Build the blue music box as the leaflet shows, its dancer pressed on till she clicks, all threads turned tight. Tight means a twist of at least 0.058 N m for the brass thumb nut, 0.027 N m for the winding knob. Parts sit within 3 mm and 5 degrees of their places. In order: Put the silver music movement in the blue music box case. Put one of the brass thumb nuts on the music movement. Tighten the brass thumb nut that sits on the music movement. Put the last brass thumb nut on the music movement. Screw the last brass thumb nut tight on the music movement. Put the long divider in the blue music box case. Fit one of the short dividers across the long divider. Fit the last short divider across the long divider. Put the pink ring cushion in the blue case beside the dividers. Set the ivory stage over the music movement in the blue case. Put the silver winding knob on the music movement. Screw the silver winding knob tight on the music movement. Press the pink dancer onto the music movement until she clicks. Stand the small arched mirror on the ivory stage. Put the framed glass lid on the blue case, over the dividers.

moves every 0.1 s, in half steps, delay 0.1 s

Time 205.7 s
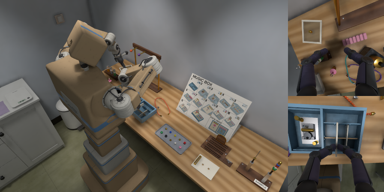C543 R478746483518598512566497425000t500494645i500508646e505646462 L449729584522595523547511412044t500530646i500470646e385638570

hold
hold
hold
hold
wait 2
R503498495
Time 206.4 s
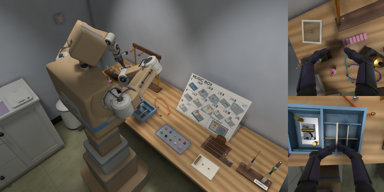C543 R478746483519597512566497425000t500494645i500508646e505646462 L449729584522595523547511412044t500530646i500470646e385638570

hold
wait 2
R500498497
R502500499503500497500
R503500500505498496500
R502500499503498495500
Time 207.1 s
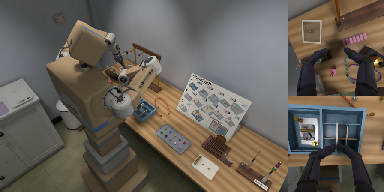C543 R479747483519597513566497425000t500494645i500508646e505646462 L449729584522595523547511412044t500530646i500470646e385638570

R502500499503498495500
R500502497
R500504497502500499500
R500506497
R500508497
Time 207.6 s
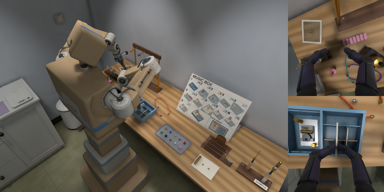C543 R479748484522596516567497425000t500494645i500508646e503647464 L449729584522595523547511412044t500530646i500470646e385638570

R497508497
R495504494498500501500
R495500491497500503500
R498500494495500507500
R502502499492500509500
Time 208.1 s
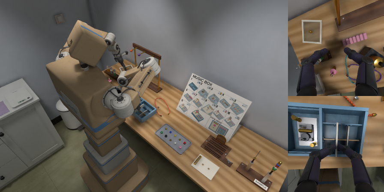C543 R479750483521597515566497425000t500494645i500508646e503649464 L449729584522595523547511412044t500530646i500470646e385638570

R502504499494500508500
R500506497
R500508497
R500510497
R499506496
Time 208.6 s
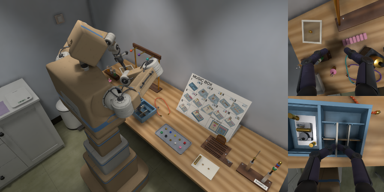C543 R479751484517598511567497426000t500494645i500508646e506650462 L449729584522595523547511412044t500530646i500470646e385638570

hold
hold
hold
hold
R500504497502500499500
R500510497503500497500
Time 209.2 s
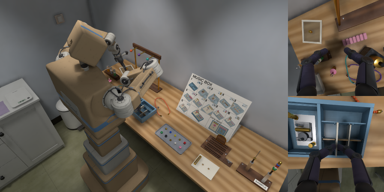C543 R479752483517598511567497426000t500494646i500508646e506651462 L449729584522595523547511412044t500530646i500470646e385638570

R502510496
R502506496502500499500
hold
R500502497
R499506496
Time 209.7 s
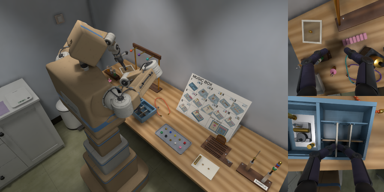C543 R479755484518598513567497425000t500494646i500508646e506653463 L449729584522595523547511412044t500530646i500470646e385638570

R500512494
R502512496
R502510496
R502506496
hold
